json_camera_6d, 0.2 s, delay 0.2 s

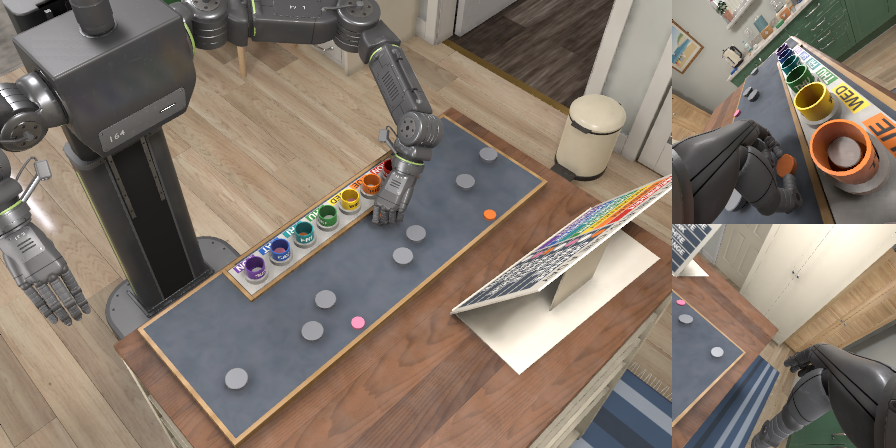R -385 91 963, 3 62 78, 67 57 -48, 81, tips 13 -10 103, 18 89 104, 3 90 105, -11 90 102, -24 88 86. L 105 -13 1404, 4 62 78, 55 -67 50, 12, tips 14 -21 90, 15 -55 91, 5 -36 60, -9 -34 54, -18 -33 48. Camera 1106, -3 -63 -78
{"right": {"position": [-0.385, 0.091, 0.963], "rotation": [0.741, -0.539, 0.401, 0.671, 0.566, -0.479], "gripper": 0.081, "thumb": [0.013, -0.010, 0.103], "index": [0.018, 0.089, 0.104], "middle": [0.003, 0.090, 0.105], "ring": [-0.011, 0.090, 0.102], "little": [-0.024, 0.088, 0.086]}, "left": {"position": [0.105, -0.013, 1.404], "rotation": [-0.835, -0.411, 0.366, 0.550, -0.666, 0.505], "gripper": 0.012, "thumb": [0.014, -0.021, 0.090], "index": [0.015, -0.055, 0.091], "middle": [0.005, -0.036, 0.060], "ring": [-0.009, -0.034, 0.054], "little": [-0.018, -0.033, 0.048]}}

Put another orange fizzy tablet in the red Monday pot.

{"right": {"position": [-0.385, 0.091, 0.963], "rotation": [0.742, -0.538, 0.400, 0.669, 0.567, -0.480], "gripper": 0.081, "thumb": [0.013, -0.010, 0.103], "index": [0.018, 0.089, 0.104], "middle": [0.003, 0.090, 0.105], "ring": [-0.011, 0.090, 0.102], "little": [-0.024, 0.088, 0.086]}, "left": {"position": [0.111, -0.075, 1.389], "rotation": [-0.955, -0.214, 0.207, 0.296, -0.751, 0.591], "gripper": 0.000, "thumb": [0.014, -0.024, 0.090], "index": [0.015, -0.051, 0.090], "middle": [0.005, -0.036, 0.057], "ring": [-0.009, -0.034, 0.051], "little": [-0.017, -0.034, 0.046]}}
